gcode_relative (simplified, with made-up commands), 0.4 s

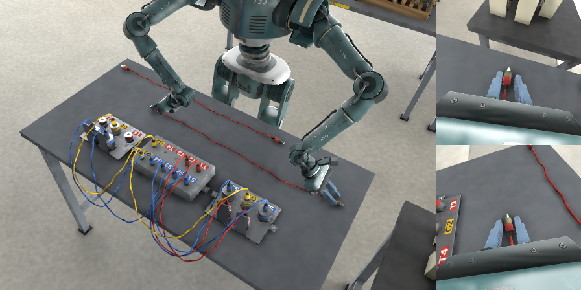R 341 -256 28, -2 -77 -64, -100 3 0, 26. L 350 541 27, -5 76 -64, 100 6 -1, 26. Base. Camera 1171 571 1069, -57 -35 -74, -55 83 3

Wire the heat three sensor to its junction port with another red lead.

T1 G91 G1 X0.1 Y-2.2 Z-12.4
T2 G91 G1 X0.2 Y1.6 Z-12.5 A0.1 B0.1 C0.1 S25.5
